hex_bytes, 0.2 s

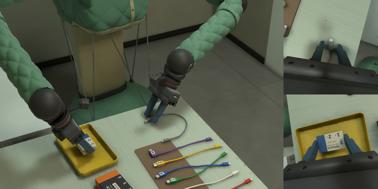R -206 937 1123, 41 88 24, 50 0 -87, 70. L 1 959 1279, -47 84 -27, -50 0 87, 36. Camera 977, -2 56 83, 100 3 0

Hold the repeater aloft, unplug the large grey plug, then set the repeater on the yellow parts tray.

7B880788280C7FB7F785E801800800800800800AB8
